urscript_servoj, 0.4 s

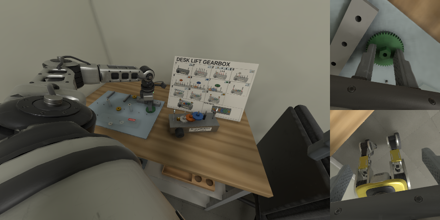R joints 110 34 -71 118 -60 107 -89, 300 -100 324, 0 0 -100, 0 -100 0, 110. L joints 59 81 -73 94 -96 76 -27, 385 470 30, 0 0 -100, -64 -77 0, 29. Torso joints 438. Base. Head 45 43. Camera 99 59 466, 52 52 -68, 71 -71 0
servoj([1.9270, 0.5907, -1.2411, 2.0537, -1.0410, 1.8707, -1.5449]) # right
rq_move(0) # right
servoj([1.0213, 1.4106, -1.2816, 1.6377, -1.6738, 1.3255, -0.4696]) # left
rq_move(189) # left
set_torso([0.438])
set_base([0.000, 0.000, 0.0000])
set_head([0.7864, 0.7492])

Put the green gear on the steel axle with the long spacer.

rq_move(255) # left
set_base([0.000, 0.000, -0.0002])
set_head([0.7840, 0.7495])
